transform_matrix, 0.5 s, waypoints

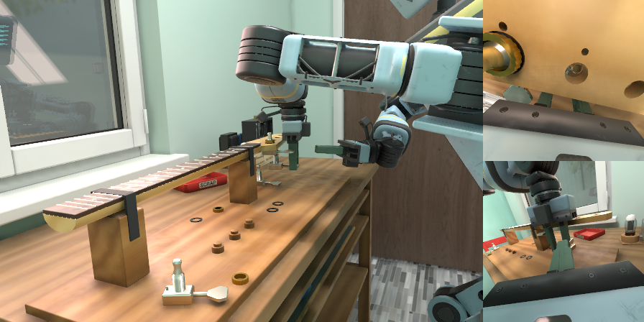R 444 -7 105, 71 69 12, 70 -72 1, 0. L 490 62 72, 0 0 -100, 37 -93 0, 31. Base. Camera 8 975 286, 57 -80 -19, -82 -58 -5
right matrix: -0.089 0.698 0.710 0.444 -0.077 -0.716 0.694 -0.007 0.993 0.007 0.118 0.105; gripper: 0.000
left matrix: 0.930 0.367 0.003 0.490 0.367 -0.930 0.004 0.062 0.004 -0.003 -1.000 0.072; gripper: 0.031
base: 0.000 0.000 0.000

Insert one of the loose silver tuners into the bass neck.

right matrix: -0.081 0.699 0.710 0.444 -0.077 -0.715 0.695 -0.007 0.994 0.002 0.112 0.105
left matrix: 0.930 0.368 0.002 0.491 0.368 -0.930 0.005 0.068 0.003 -0.004 -1.000 0.096; gripper: 0.000
base: 0.000 0.000 0.001
